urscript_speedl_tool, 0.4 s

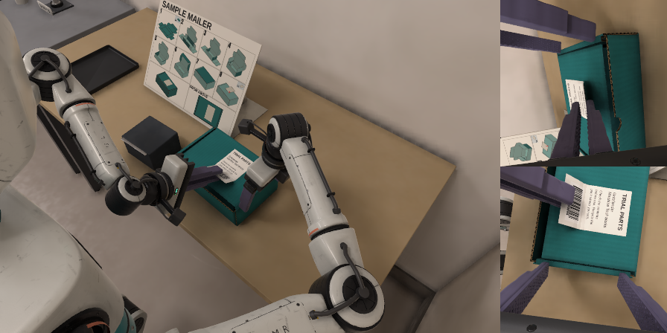R 26 705 483, -16 97 15, 68 0 74, 112. L -90 689 524, 58 54 62, -36 84 -40, 10. Base. Camera 790, 0 78 62, 100 0 0

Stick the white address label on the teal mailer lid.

speedl(in_tool([0.000, 0.000, 0.000, 0.00, 0.00, 0.00]), a=5) # right
rq_move(32) # right
speedl(in_tool([0.002, 0.001, -0.027, 0.00, 0.00, 0.00]), a=5) # left
rq_move(233) # left
set_base([0.000, 0.000, 0.000])
